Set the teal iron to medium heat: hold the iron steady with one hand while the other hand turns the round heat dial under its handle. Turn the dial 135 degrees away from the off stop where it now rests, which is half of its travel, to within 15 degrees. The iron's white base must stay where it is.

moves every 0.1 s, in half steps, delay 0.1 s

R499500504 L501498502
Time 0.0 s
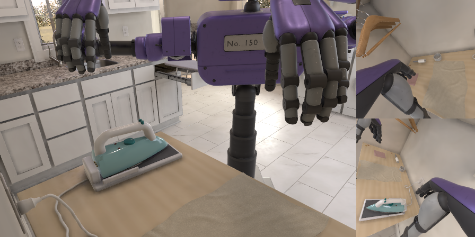C525 R429537471500600500494500400168t526482716i537682718m507683719r478684713l451681680e370541577 L558550391500600500506500600168t526519716i537318718m507317719r478316713l451319680e677506447

Li499500500m500503500
Li497500500m500534497r500518502l500504502
Li493500500m501577474r501572489l503539511
Li492500499m503593433r503602448l510593492
Li493500499m503565426r504585407l513605443
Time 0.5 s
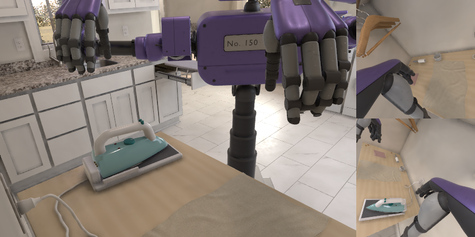C525 R429537470500600500494500400168t526482716i537682718m507683719r478684713l451681680e370541577 L558550391500600500506500600134t526519716i530319718m508398688r478393697l455368690e677506447

Lm503526449r503537420l509565421
Lm501506481r501506459l502516440
Lm501502489l500499478
Lm500500492r501500497l501500496
Ll501500497
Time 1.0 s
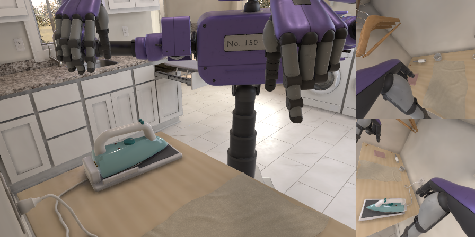C525 R429537470500600500494500400168t526482716i537682718m507683719r478684713l451681680e370541577 L558550391500600500506500600119t526519716i526323719m511424632r482430617l463434610e677506447

Ll501500497
Ri502500500m501500500r500478502l500494503 Ll501499497
Ri503500500m502500500r500432488l504453512 Ll501499498
Ri504500500m503500500r503395442l511404488
Rm503500500r505416413l513398437 Ll500499498
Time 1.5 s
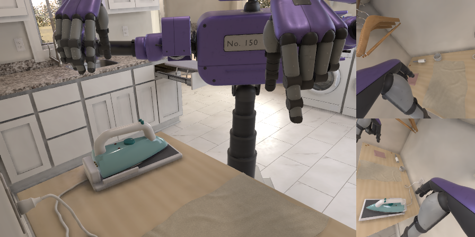C525 R429537470500600500494500400168t526482716i540682718m509683719r479607695l456625690e370541577 L558550391500600500506500600119t526519716i526323719m511424630r483430615l463432606e677506447

Rr503462423l506441420
Rr501495462l502488442
Rr500500489l499504479
Rr501500496l500502494
Rr500501497l501500497
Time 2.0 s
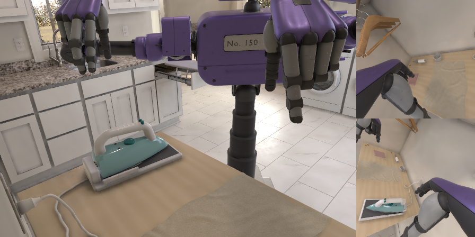C525 R429537470500600500494500400168t526481716i541682718m511683719r482570618l462568607e370541577 L558550391500600500506500600119t526519716i526323719m511424630r483430615l463432605e677506447

R503500503500498500500t500508502i500489501m500492500r500501498 L495500511496504499500t500492501i500509500
R507502498500494500500t500512502i500485501m500488500l501500498 L484502526490512497500t500489501i500512500
R511506493500488500500t500511501i500487500m500488500 L473504542487520496500t500486501i500512500
R514508490498486501500t500511500i500489500m500488500 L463504552483526495500t500487500i500511500
R516510488498486501500t500509499i500488500m500488500 L460506555481528494500t500487500i500513500
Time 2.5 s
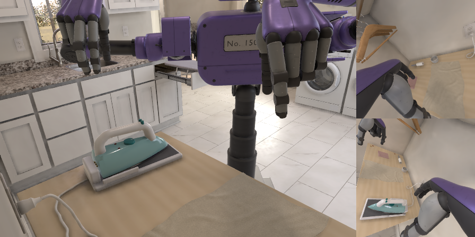C525 R432539468499600500502500400145t527495718i541665719m511669719r483570616l463568604e370540577 L553551398502599490520510598096t527502718i526337719m511424630r483430615l463432605e678506447

R516512488498484499500t500510500i500488500m500488500 L460508557481528492500t500488500i500512500
R516514488498484499500t500511500i500489500m500488500 L460508557481530492500t500487500i500512500e497508497
R514514488496486499500t500512500i501488500m500488500 L460510557483530495500t500488500i500512500e499508498
R514512490496486499500t500511500i500488500m500488500 L462510557483530495500t500489500i500512500
R514514490497484497500t500510500i500488500m500488500 L462512555483530495500t500489500i500512500
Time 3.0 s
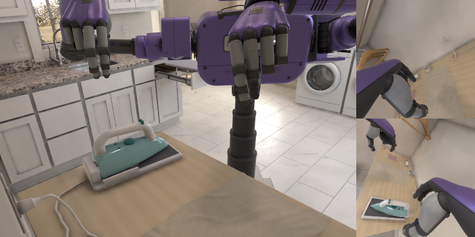C525 R435542464497600500516501401110t527512718i542646719m511650719r483570616l463568604e370538577 L543554410504595471545525586068t527485718i526357719m511424630r483430615l463432605e676504448

R514516488497484497500t500510500i500488500m500488500 L462512555483530495500t500490500i500512500
R514516488496486499500t500510500i500495500m500488500 L460514555485530493500t500490500i500511500
R514514490496486499500t500510500i500495500m500495500 L463514553485530495500t500490500i500505500e499516496
R515514492496484499500t500501500i500499500m501500500 L465514552483530495500t500490500i500504500
R513518491498484499500t500505499i500494499m500496499r500500498l501501498 L465514554483530495500t500499500i500505500m500500499
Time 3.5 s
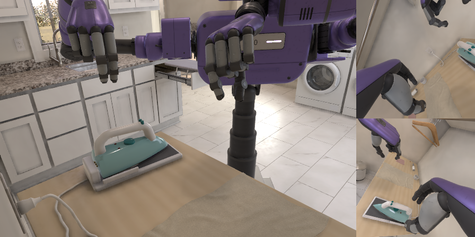C525 R440547460497600499533500406081t527527718i541633720m511635719r483570616l463568604e370538577 L531557424499587450571536561043t527467718i527371719m511424630r483430615l463432605e673504448

R512518489498486499500t500502500i500499500m500497500r500500499l501500500 L463516553483530495500t500490499i501516498m500500496r500499496l500499496
R514518490496486499500t500505500r500500501 L463518552483530495500t500498500i500502500m500500501r499500500l501500500
R512518493496484499500t500508500i500498500m500497500r500500499l501500500 L463518552483530495500i499496500m500500502r500500501e504520493
R511518493498484499500t501518498i499492499m500492498r500501495l500501496 L464516550483530495500t500502501
R511518491499486498500t499500500i500501500m500501500r500500501l500500501 L464516550483530495500r500500501
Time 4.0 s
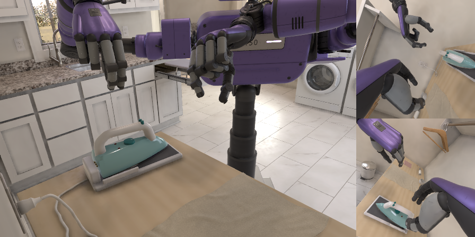C525 R443552456496600498547500412065t527537717i541628719m511629719r483571613l463569603e370534577 L520561437488576436586540531038t527463718i527374719m511424630r483430615l463432604e669504448

R513518491497486497500r500500502l500500502 L464518548483530493500
R511520493496484499500m500505501 L463522547483530493500
R508520494496484499500 L461522547485530495500e509522492
R510520495498486499500 L463522545483530495500
R512520495498486499500 L466520544483532495500
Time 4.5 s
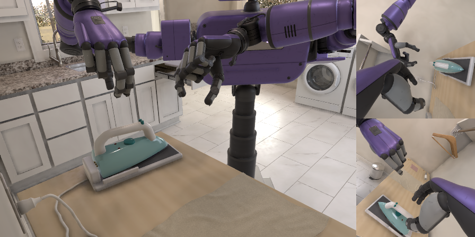C525 R446557453496600497559500419074t526532718i541632719m511632719r483571616l463569604e371532577 L510566448476565428593536502038t527463718i527373719m511424630r483430615l463432604e666505448

R510520495498486499500 L464522543483532495500
R507522496496486499500 L462524541483532495500
R506522495496484499500 L461528540483530495500e507526490
R507522498499484498500 L461528538485530495500e507524492
R507522498499486498500 L462528534483532495500e509522492
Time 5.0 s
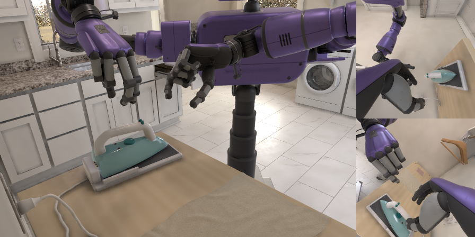C525 R449564450496600496572500431074t526532718i541632719m511632719r483571616l463569604e371528576 L497573460457552426590526466038t527463718i527373719m511424630r483430616l463432605e660507447

R507522498498486499500 L463530531483532495500
R505522497498486501500 L460532528483532495500
R506522500498486499500 L459536523483530493500
R504524501498484499500 L461538517483530493500
R501524502498486499500 L462538509485530495500
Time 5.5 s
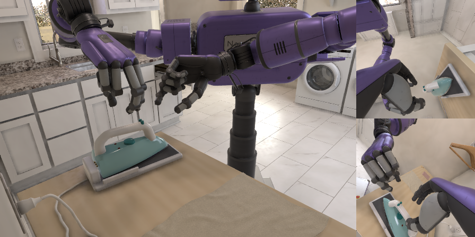C525 R451571448496600495582500443074t526532718i541632719m511632719r483571616l463569604e372524574 L485582468440542432578510438038t527463718i527373719m511424630r483430616l463432605e655509447

R501520504498488499500 L466536500487528496500
R503516505500490500500 L475530492489522495500
R500510506500492500500 L485522489493516496500
R500504506 L492512493496510499500
R500502506
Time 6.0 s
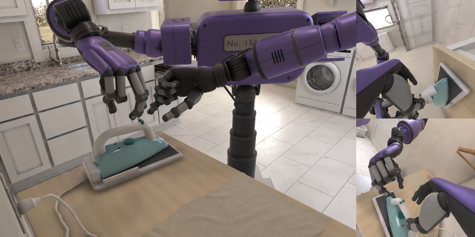C525 R451576447496600494587500450074t526532718i541632719m511632719r483571616l463569604e372524573 L478590467430537439565499424038t527463718i527373719m511424630r483430616l463432605e654513447

L499500498
hold
hold
hold
hold
R499496510 L501496504
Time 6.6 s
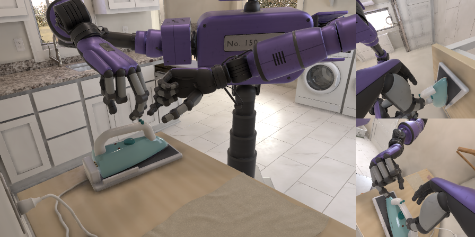C525 R451576447496600494587500450074t526532718i541632719m511632719r483571616l463569604e372525573 L478590467430537440565500424038t527463718i527373719m511424630r483430616l463432605e654513446

hold
R499496510
hold
hold
R498500506 L499500502t500495499
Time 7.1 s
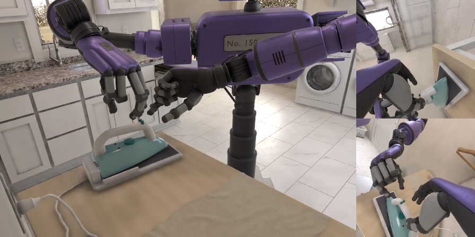C525 R451576448496600494587500450074t526532718i541632719m511632719r483571616l463569604e372526573 L478590467430537440565500424038t527463718i527373719m511424630r483430616l463432605e654513446

R499512504 L492510498t500493499i500504500
R501526504 L484520491
R498540506 L478532483t500497500i500504500
R498548506 L473536477i500504500
R500548506 L475534480t500497500i500502500e500574485
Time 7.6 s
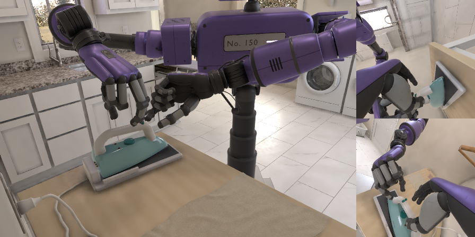C525 R451583448496600494587500450074t526532718i541632719m511632719r483571616l463569604e371528573 L474596464430538440565500424030t527457717i527377719m511424630r483430616l463432605e652517446

R500548508t500506500i500496500m500496500 L478526483t501489498i501510498m500500496r500499496l500499496e503578484
R500548508t500514500i500488500m500488500 L483520488t500494500i499506500m500499500r500500501l500500499e505568489
R500546508i500488500 L488514492t499491501i499510501m500500501r500500501l500500501e504552493
R500532508500498500500t501500500i500499500m501500500e503466484 L494506498t499494501i499508501e508536494
R499518510500496500500t501507498i500497499m500497499r500500498l501500498e505460483 Lt500496500e511524497
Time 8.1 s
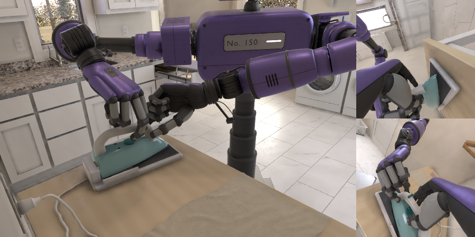C525 R451596448496600494587500450050t526544718i541620719m511621719r483571616l463569604e370536574 L469602459430538439565500424016t526447718i527386720m511424629r483430616l463432604e649530444

R500512508498496499500t500501500i500496500m500496500r500499500l501500500e505452483 L501498504t501492497i501509497m500500498r500500497l501500498
R498510508498496499500i500496500m500496500r500500501e505446483 Lt502480493i503521492m500501494r500500495l501499495
R498508508t500497501i500501501m500501501r500500501l500500501e506440481 Lt503470490i505529489r500500495
R500508508500498500500t501512498i499495499m500495499r500501497l500500498e506442481 Lm500500494r500500495l501499496
R500504508t500502500i500498500m500497500r499500500l500499500e506444481 L501500502500502500500t503469490i505530490m500500494r500499495l501499496e514522496
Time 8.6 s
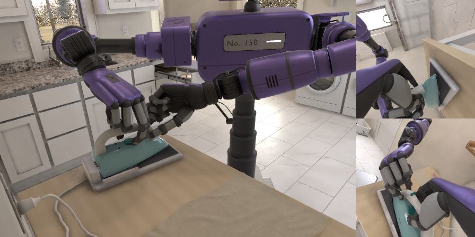C525 R451601448497600494588500453046t527547717i541618719m511619719r483570615l463569604e370538573 L469602459430537440565500424012t527445717i527390719m511425624r483430610l463430599e649532444

Rt500508499i500495499m500495499r500500499l501500499e506446481 L501504504m500500494r500499495l501499496e509530497
Rt499495501i501502501m500501501r500500502l501500501 Lm500500495r500499495l501499496e512528495
Lm500500495r499499495l500499496
Rl500500501 Lm500500495r499499495l500499496
Lm500499495r499499495l500499496
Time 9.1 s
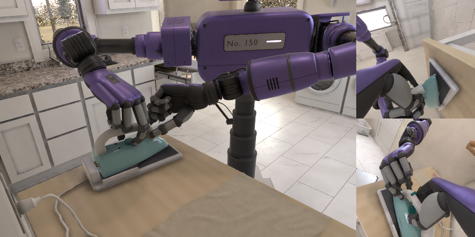C525 R451601448497600494588500453043t526547717i542617720m511617719r483570616l463568604e370538573 L469602459429537440565500424012t526445717i527390719m512424615r483429602l462428592e650534443

hold
Rt500500501i500499500m500499500 Lm500498497r500498498l500499498
R500506508500498500500t500501500
R500516508t500504500i500494500m500495500 L501504504m500498498r499497499
Rt500512500i500487500m500488500
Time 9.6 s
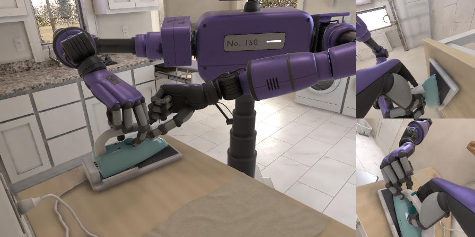C525 R452602448497600493589500454041t526548718i542615720m511615719r483570616l463568604e370538573 L469602459429537440565500424013t526445717i527390719m512422610r483426599l462427589e650535443

R497506510t500512500i500487500m500487500
Rt501505499i499498499m500499499r500500499l501500499
Rt502517494i498497497m499496496r500500496l501501496
Rt503529490i498491495m499490493r500500495l501501495
R497506510500502500500t504532489i498487495m499487494r500500495l501501496
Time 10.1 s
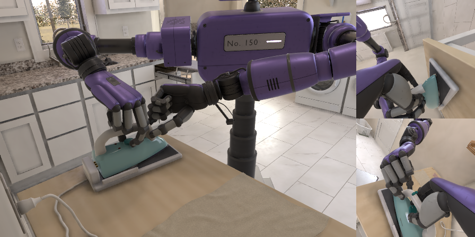C525 R451603448497600494589500454029t526553717i541609719m511609719r483570613l463569602e370538573 L469602459429537440565500424013t526445717i527390719m512421609r482425598l461427589e650535443

R499504510502516501500t503532490i498485496m499485495r500500495l501501496
R501504511502532501500r500501495l501501496
R501504511500544500500m500485494r500501495l501501496
R500506508499552502500t505531490r500501495l500501496
R500506506499554502500r499501495l500501496
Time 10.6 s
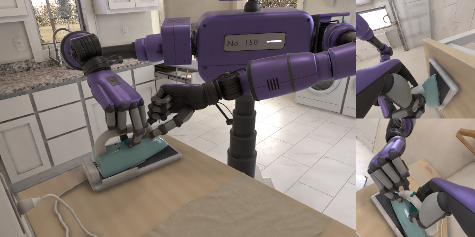C525 R451603448496600496568500427027t525555717i542608719m511609719r483571605l463571594e371557576 L469602459429537440565500424013t526445717i527390719m512421609r482425598l461427589e650535443

R502504507499556502500
R502504507499552502500r499501496l500501496
R502504507501542502500t504529491i497486496
R500504506501526502500t502514496i499493498m500493497r500501499l500500499
R500504508501510502500t501500500i500501500m500500501r500500502l500499502
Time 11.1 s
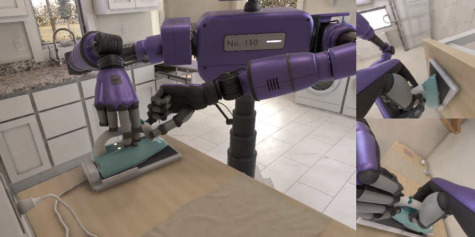C525 R451603447495600497531499405028t525554717i542608719m511609718r483572599l462572590e371559577 L469602459429537440565500424013t526445717i527390719m512421609r482425598l461427589e650535443

Rt500499500i500502500m500502500
Rt500497500i500503500m500503500l501500502
Rt500497500i500503500
Rm500502500
Rt500499500
